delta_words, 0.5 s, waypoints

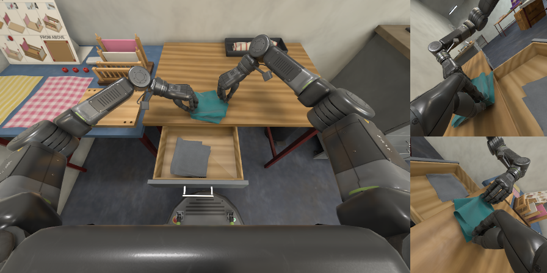R 94 458 449, -2 100 1, -97 -2 -25, 0, tips 16 39 126, 24 52 126, 4 52 127, -13 47 121, -28 49 110. L -54 455 385, 35 94 2, -94 35 -3, 0, tips 14 -34 125, 22 -48 125, 4 -50 126, -13 -47 121, -28 -48 109. Base. Head 0 54. Camera 1288, 0 87 49, 100 0 0

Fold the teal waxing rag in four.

R left 3 down 7 away 7 ccw 1t501522492i497487494m501491496r500500500l500500500 L right 0 tipaway 0 close 1t502480493i498507497m500504498r500500500l500499500 B500500500
